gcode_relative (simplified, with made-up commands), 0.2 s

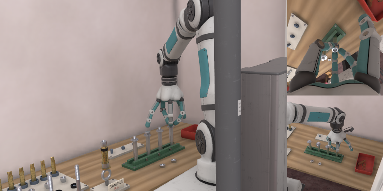R 425 -256 937, 0 0 -100, -96 28 0, 19, tips 0 -17 146, 89 -29 145, 11 14 146, -11 14 147, -89 -29 145. Camera -417 850 1337, 65 -73 -20, -76 -65 -5

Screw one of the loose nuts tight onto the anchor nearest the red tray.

G91 G1 X0.0 Y-0.9 Z0.2 A0.0 B0.0 C22.6 S20.1
M100 (thumb) 0.0 -1.6 -0.4
M100 (middle) 0.6 1.6 -0.4
M100 (ring) -0.3 1.4 0.2
